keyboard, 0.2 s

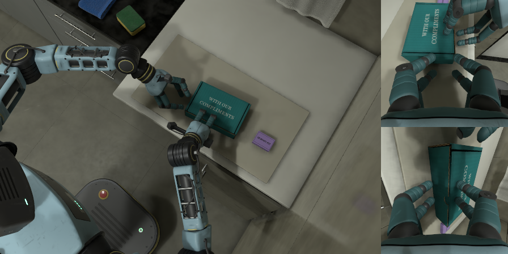R 50 1170 366, 32 71 63, 32 -71 63, 41, tips 18 -29 131, 19 28 131, -19 28 131, -19 -28 131. L -32 1153 438, 69 65 -34, -44 0 -90, 31, tips 18 23 131, 19 -24 131, -19 -24 132, -19 23 131. Base. Camera 2045, 0 96 29, 100 0 0

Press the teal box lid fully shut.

R> x1
